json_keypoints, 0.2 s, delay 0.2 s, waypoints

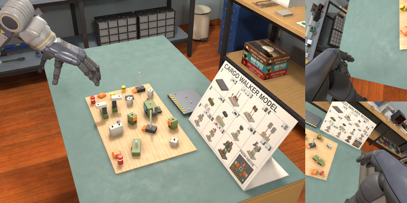R 483 -59 411, 0 0 -100, 100 0 0, 96, tips 15 -12 123, 21 106 124, 4 106 125, -13 107 122, -28 104 102. L 318 425 205, -21 15 -97, -61 -79 1, 72, tips 15 12 123, 15 -105 124, 6 -44 74, -10 -40 66, -21 -39 60. Base. Camera 598 -889 914, 10 80 -59, 99 -13 -1
{"right": {"points": [483.4, -58.4, 531.0, 425.1, -59.0, 411.1, 541.1, -58.9, 410.8], "thumb": [14.9, -12.0, 123.1], "index": [21.1, 105.6, 124.2], "middle": [3.9, 106.3, 125.3], "ring": [-12.6, 106.7, 121.6], "little": [-28.1, 104.4, 102.2]}, "left": {"points": [343.6, 407.4, 320.9, 289.9, 389.0, 205.6, 346.0, 461.8, 204.5], "thumb": [15.1, 12.3, 123.0], "index": [15.1, -105.4, 123.7], "middle": [6.0, -43.8, 74.3], "ring": [-10.3, -39.9, 65.7], "little": [-21.2, -38.5, 60.4]}, "base": [0.0, 0.0, 0.000]}

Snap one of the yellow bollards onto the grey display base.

{"right": {"points": [483.5, -60.0, 530.8, 425.4, -60.2, 410.9, 541.4, -60.2, 410.8]}, "left": {"points": [344.2, 406.9, 321.3, 290.0, 388.0, 206.3, 346.4, 460.5, 204.5], "thumb": [15.1, 12.1, 123.1], "index": [14.9, -105.7, 124.2], "middle": [6.4, -44.0, 74.9], "ring": [-10.4, -40.8, 66.4], "little": [-20.8, -38.5, 60.2]}, "base": [41.2, 68.6, -0.142]}
